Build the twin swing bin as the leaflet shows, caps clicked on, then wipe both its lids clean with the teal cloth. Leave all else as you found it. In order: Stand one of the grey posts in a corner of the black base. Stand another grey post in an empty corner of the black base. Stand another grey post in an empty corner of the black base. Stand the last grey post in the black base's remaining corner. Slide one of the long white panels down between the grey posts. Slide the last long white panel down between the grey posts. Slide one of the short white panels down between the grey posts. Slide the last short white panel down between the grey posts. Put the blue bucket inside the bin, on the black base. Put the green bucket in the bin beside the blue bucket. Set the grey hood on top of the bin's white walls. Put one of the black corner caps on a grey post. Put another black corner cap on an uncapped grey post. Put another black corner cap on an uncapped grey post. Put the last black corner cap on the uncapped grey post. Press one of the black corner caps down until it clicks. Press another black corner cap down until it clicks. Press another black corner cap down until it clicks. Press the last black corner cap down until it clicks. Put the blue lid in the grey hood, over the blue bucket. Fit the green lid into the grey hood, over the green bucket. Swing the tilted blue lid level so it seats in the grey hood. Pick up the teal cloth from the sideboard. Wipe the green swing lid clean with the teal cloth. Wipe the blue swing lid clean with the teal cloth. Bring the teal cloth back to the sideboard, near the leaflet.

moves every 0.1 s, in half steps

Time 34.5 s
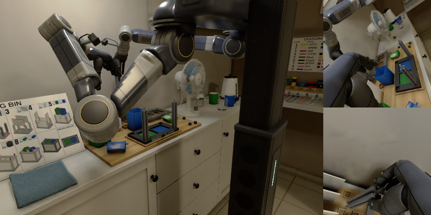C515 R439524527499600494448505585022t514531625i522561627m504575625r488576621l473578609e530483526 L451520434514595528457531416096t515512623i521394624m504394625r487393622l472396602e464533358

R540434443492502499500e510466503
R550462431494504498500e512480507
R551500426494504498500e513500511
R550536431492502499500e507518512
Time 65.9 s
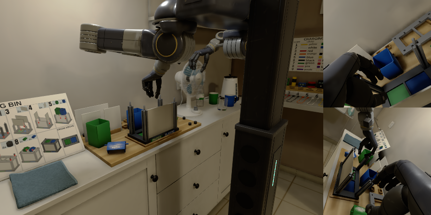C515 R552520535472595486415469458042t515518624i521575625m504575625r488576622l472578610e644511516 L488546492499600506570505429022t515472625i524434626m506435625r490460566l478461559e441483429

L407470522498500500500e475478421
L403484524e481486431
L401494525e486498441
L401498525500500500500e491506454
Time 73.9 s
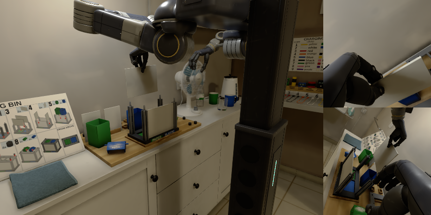C515 R552520535472595486415469458042t515518624i521575625m504575625r488576622l472578610e644511516 L474517507498600509570508429000t515460624i524448626m506447625r491460559l480462554e443467424

L516512495
L504504496
hold
hold
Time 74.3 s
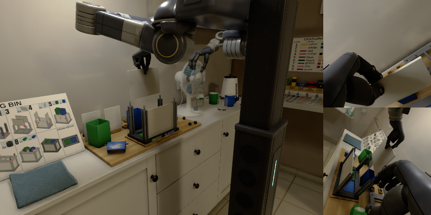C515 R552520535472595486415469458042t515518624i521575625m504575625r488576622l472578610e644511516 L478520507498600509570508429000t515460624i524448626m506447625r491460559l480462554e443468426

L500508498500494498500
L500520500500490496500
L500524498
L500522496500498498500
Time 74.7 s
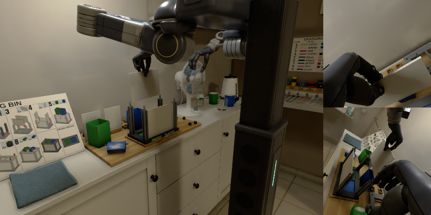C515 R552520535472595486415469458042t515518624i521575625m504575625r488576622l472578610e644511516 L478524507500600509573506432000t515460624i524448626m506447625r491460559l480462554e443470427

L500512496
hold
hold
hold
L500500498
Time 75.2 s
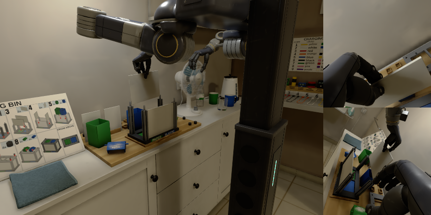C515 R552520535472595486415469458042t515518624i521575625m504575625r488576622l472578610e644511516 L478525507500600509574506433000t515460624i524448626m506447625r491460559l480462554e443471428

L500502498502498502500
L500504496
L500506496
L500506496e500498500
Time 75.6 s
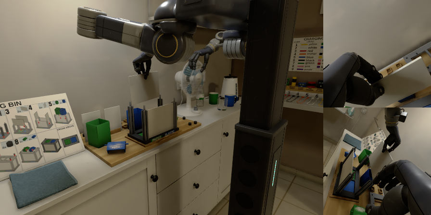C515 R552520535472595486415469458042t515518624i521575625m504575625r488576622l472578610e644511516 L478527507499600510574507433000t515460624i524448626m506447625r491460559l480462554e443472428

L500506496e500496498
L498506494
L495506492
L496506494
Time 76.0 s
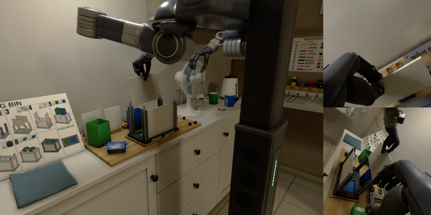C515 R552520535472595486415469458042t515518624i521575625m504575625r488576622l472578610e644511516 L477528507499600510574507433000t515460624i524448626m506447625r491460559l480462554e443471428

L498508496
L500508496
L502508496
L504512500498500502500
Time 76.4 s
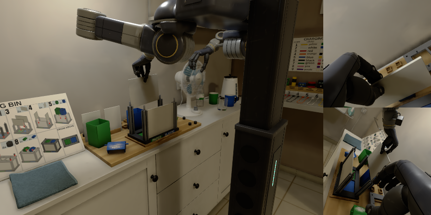C515 R552520535472595486415469458042t515518624i521575625m504575625r488576622l472578610e644511516 L477530507499600510574507433000t515460624i524448626m506447625r491460559l480462554e442473428

L508518503496500504500
L508522503494500504500
L506522504494500504500
L504512502498500504500
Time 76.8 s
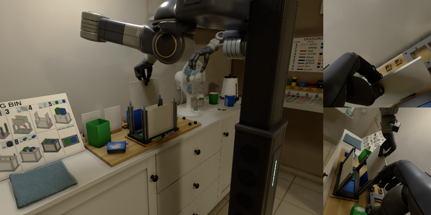C515 R552520535472595486415469458042t515518624i521575625m504575625r488576622l472578610e644511516 L478535508497600506574507433000t515460624i524448626m506447625r491460559l480462554e444474433

L502502498
hold
hold
L500514496
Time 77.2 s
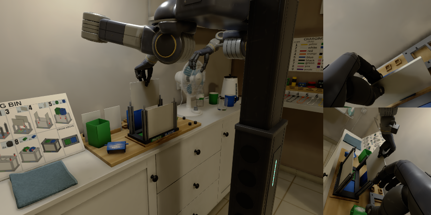C515 R552520535472595486415469458042t515518624i521575625m504575625r488576622l472578610e644511516 L479536508495600506574507433000t515460624i524448626m506447625r491460559l480462554e444474433

L500536496498500498500e498512504
L500560498e499526510
L500574498e499540514
L500584496e499550514
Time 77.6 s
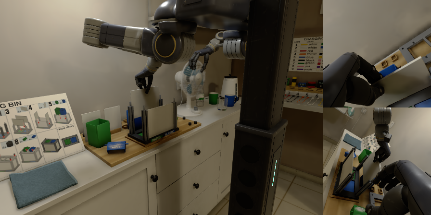C515 R552520535472595486415469458042t515518624i521575625m504575625r488576622l472578610e644511516 L479548508496600505574506433000t515460624i524448626m506447625r491460559l480462554e444480435

L500582496e503546516
L502568496e503538512
L502548496e505530510
L500530496e500520502
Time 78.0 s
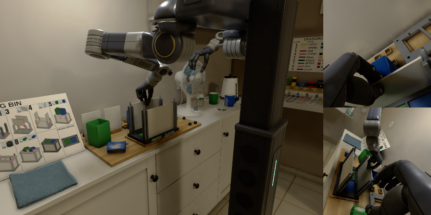C515 R552520535472595486415469458042t515518624i521575625m504575625r488576622l472578610e644511516 L479563508496600505574506433000t515460624i524448626m506447625r491460559l480462554e445489438

L500516498e500508502
L500508498
hold
hold
